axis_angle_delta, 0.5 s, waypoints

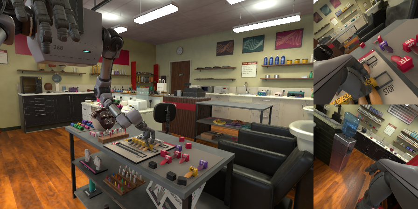R 541 -209 504, 6 12 -99, 100 3 7, 96, tips 15 -12 123, 26 105 124, 5 106 125, -16 106 122, -40 102 103. L 155 411 50, 5 3 -100, 1 -100 -3, 14, tips 14 -30 125, 21 -59 126, 5 -60 125, -12 -42 56, -28 -39 51. Base. Camera 891 -312 431, -68 72 -13, 73 69 1

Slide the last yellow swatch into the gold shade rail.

right position: 0.0 0.0 0.0
left position: 7.0 -1.0 1.9; rotation: -0.07 0.18 -0.98 2.3; gripper: 2.8; thumb: 0.1 0.7 0.0; index: 0.1 -1.1 -0.1; middle: 0.0 -1.0 0.0; ring: 0.0 0.2 0.5; little: 0.0 0.1 0.4
